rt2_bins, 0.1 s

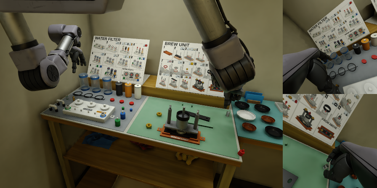R 401 -572 87, 1 0 -100, 91 -42 1, 25, tips 15 27 124, 22 67 125, 5 68 125, -11 40 66, -27 38 59. L 436 224 236, 0 0 -100, -100 0 0, 96, tips 15 12 123, 26 -105 124, 5 -106 125, -16 -106 122, -40 -102 103. Base. Camera -452 -234 569, 88 11 -47, 13 -99 1

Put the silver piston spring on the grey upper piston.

0 132 118 121 128 128 132 181 128 128 128 128 128 128 128 128 128 128 128 128 128 128 128 128 128 128 128 128 128 0 128 128 128 128 128 128 128 128 128 128 128 128 128 128 128 128 128 128
